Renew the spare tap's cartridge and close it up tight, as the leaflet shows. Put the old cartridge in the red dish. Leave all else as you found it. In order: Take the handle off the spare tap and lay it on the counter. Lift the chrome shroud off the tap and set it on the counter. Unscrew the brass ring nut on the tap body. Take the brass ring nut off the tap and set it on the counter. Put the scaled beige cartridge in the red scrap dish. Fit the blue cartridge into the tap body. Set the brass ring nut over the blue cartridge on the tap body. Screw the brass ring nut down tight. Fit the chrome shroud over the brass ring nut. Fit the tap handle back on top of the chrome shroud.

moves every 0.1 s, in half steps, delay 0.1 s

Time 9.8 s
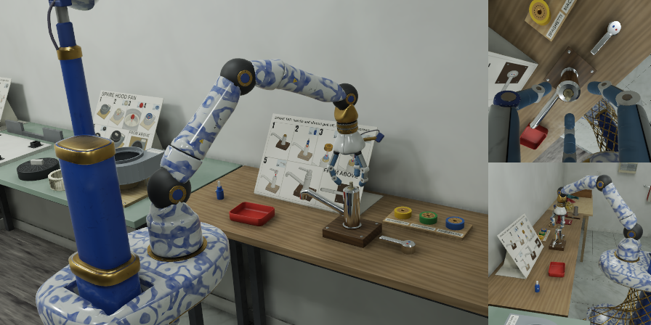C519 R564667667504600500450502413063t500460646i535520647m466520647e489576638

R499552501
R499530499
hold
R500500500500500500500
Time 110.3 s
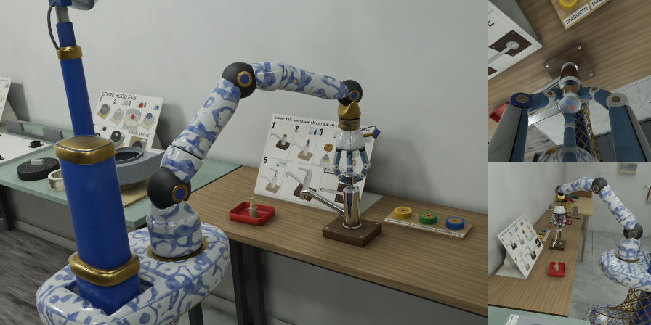C519 R563664667498600499488499401030t500478646i520512645m480512646e489580646

R499512499
R499512499
R499510499
R499510499
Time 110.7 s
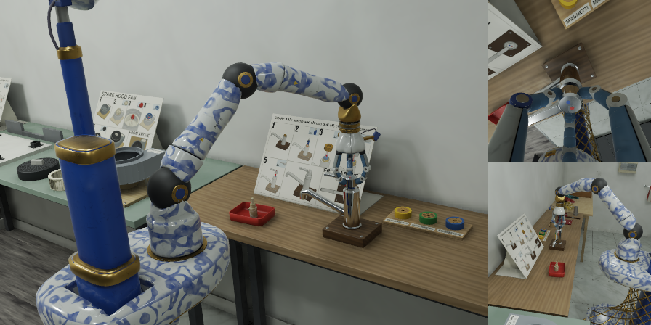C519 R564666667498600499488499401030t500478646i520512645m480512646e490580646

R499510499
R499510499
R499510499
R499514499
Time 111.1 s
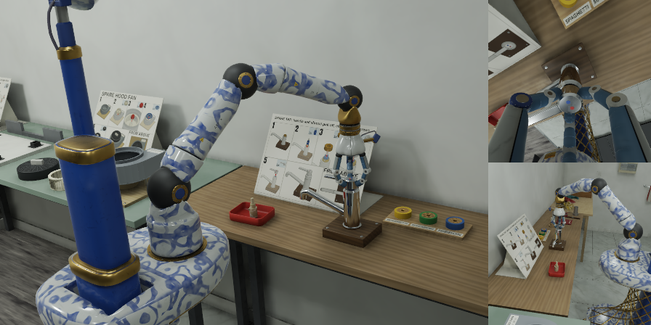C519 R563668667498600499488499401030t500478646i521512645m480512646e490581646

R499518499
R499522499
R499524499
Rt500532480m539478469
hold
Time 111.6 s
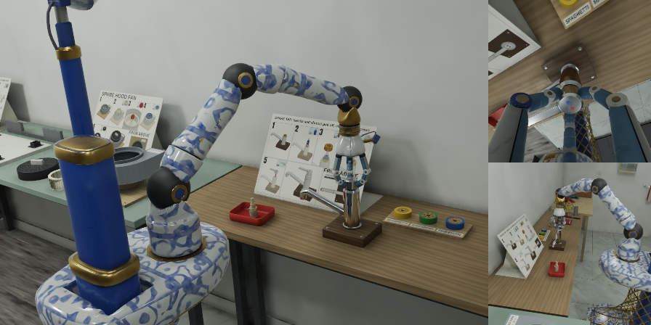C519 R563668667499600500488500401030t500478646i521512645m480512646e490581646

hold
R499514499
R499504499
R499498499
R499492499
R499492499
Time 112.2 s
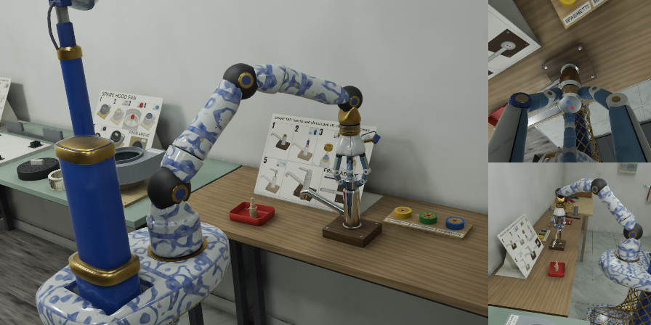C519 R563668667498600499488499401030t500478645i521512645m480512646e490581646

R499492499
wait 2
Rt500517492i479488488m523487487
R499490499t500499500i499500500m501500500
Ri501500500m499500500
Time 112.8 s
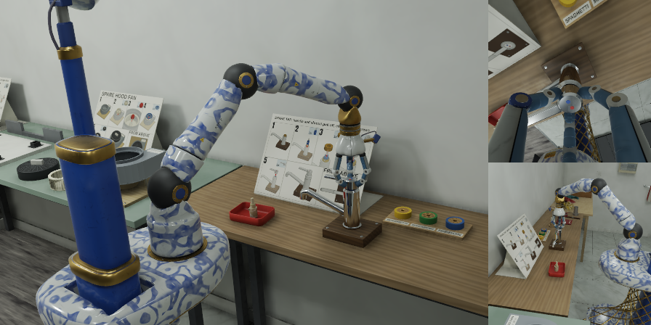C519 R563668667498600499488499401031t500477646i521512646m480512646e490581646

R500490500t500499500i501501500m499501500
Rt500499499m499501499
R499492499t500499499i501501499m499501499
R499478499t500491500i507504500m492505500
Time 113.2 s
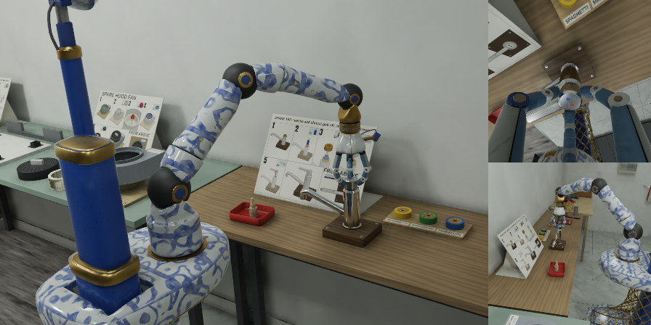C519 R563666667498600499488499401037t500474645i523514646m477513646e490580646

R496456499t500485501i513507500m488507500
R486436495503500494500t500483501i515508501m485508500
R470420488504500487500i510506500
R449418475508500477500i505503500
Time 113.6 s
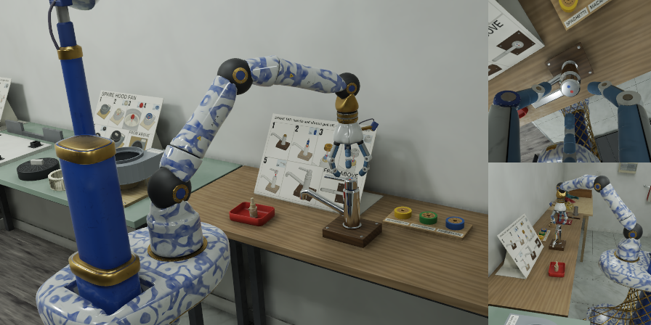C519 R562656667501600501488501401067t500458647i536521646m464520646e486577644

R432424470514500472500
R425432466515500470500
R429438467514500472500
R443452475508500477500
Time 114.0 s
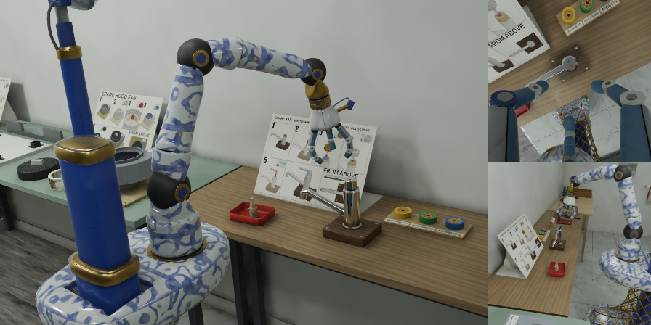C519 R548641661522597510490513401074t500455647i539522646m461522646e464560631

R460466484507500484500
R480482492
hold
hold
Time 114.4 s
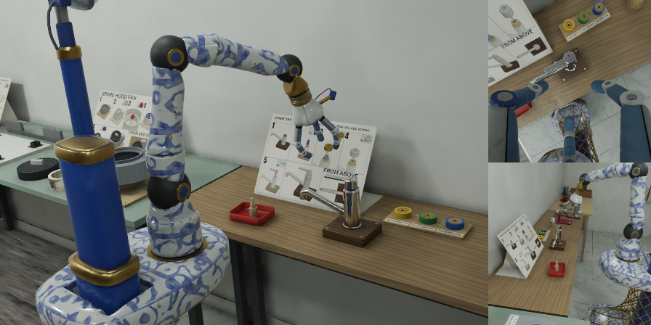C519 R542634657531594515492518402074t500455647i539522646m461522646e450554617

hold
hold
hold
hold
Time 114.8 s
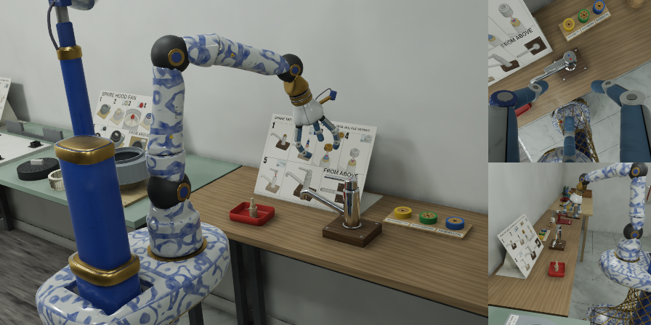C519 R542635658531594514491518402074t500455647i539522646m461522646e450554618

hold
hold
hold
hold
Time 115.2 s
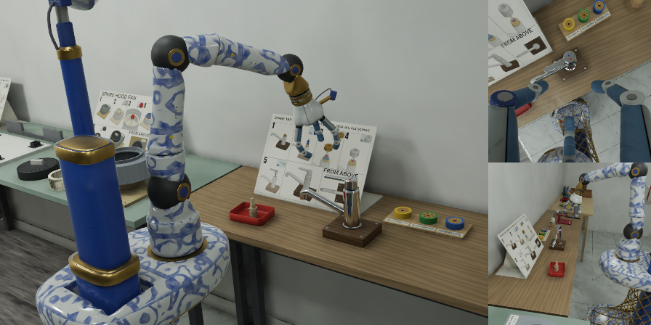C519 R542635658531594514491518402074t500455647i539522646m461522646e450554618

done
